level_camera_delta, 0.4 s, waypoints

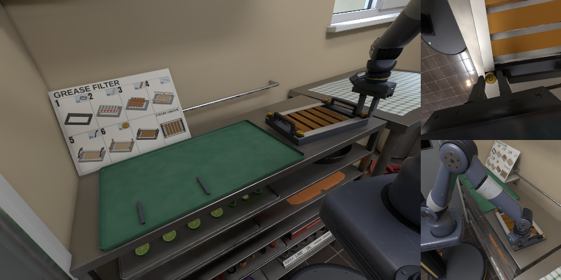R 554 364 694, 0 100 0, -45 0 89, 29. Base. Camera 417, -5 52 85, 99 10 0

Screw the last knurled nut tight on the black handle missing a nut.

R500500500500498500484 B500500500
